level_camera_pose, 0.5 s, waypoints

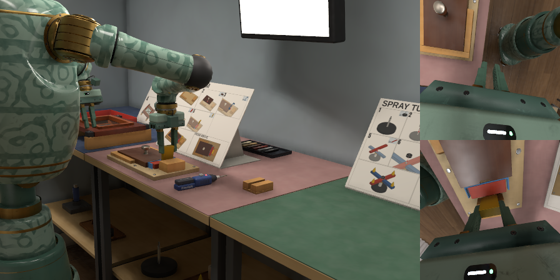R -137 405 1592, 2 100 -4, 79 1 62, 39. L -421 351 1718, 22 93 -31, -83 1 -56, 15. Base. Camera 486, 0 23 97, 100 -1 0
R466601648502600496579501562039 L395588680522593469417501444015 B500500500

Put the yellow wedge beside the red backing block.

R466605648502600495578501562029 L395588679
